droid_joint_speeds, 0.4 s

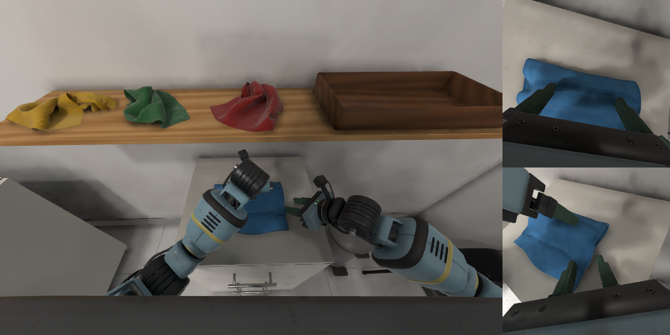R joints 44 46 -43 126 -142 57 13, 459 -136 822, 51 50 -70, 69 -72 -1, 37. L joints 54 -5 -41 98 -4 -101 41, 525 4 825, 47 0 -88, 2 -100 1, 110. Torso joints 418. Base. Head 0 49. Camera 186 0 1322, 66 0 -75, 0 -100 0

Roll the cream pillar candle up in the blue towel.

[-0.01, 0.00, 0.00, -0.01, 0.00, -0.01, 0.00, 0.66, -0.05, 0.05, -0.06, 0.00, 0.01, 0.07, 0.06, 0.00, 0.002, 0.000, 0.000, 0.000, 0.00, 0.00]
